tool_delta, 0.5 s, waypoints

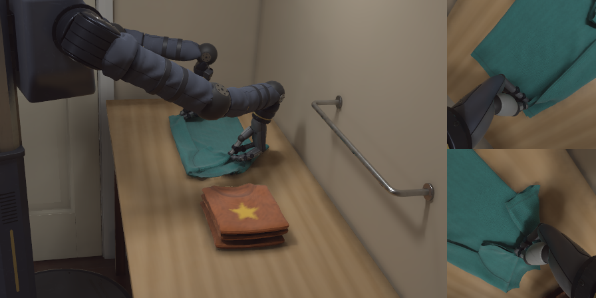R 88 832 1592, -78 57 -24, 55 82 17, 0, tips 14 44 124, 22 46 124, 8 54 127, -13 47 122, -28 49 110. L -72 834 1858, -70 71 -10, -70 -71 -10, 0, tips 15 -40 125, 22 -51 126, 5 -50 125, -13 -47 122, -28 -49 109. Camera 864, 3 46 89, 100 -7 0

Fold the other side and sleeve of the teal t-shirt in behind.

R500497498497500500519t501481501i500521502m497514499r500520500l500518500 L500501498502500500517t501513499i499484499m500486500r500480500l500479500
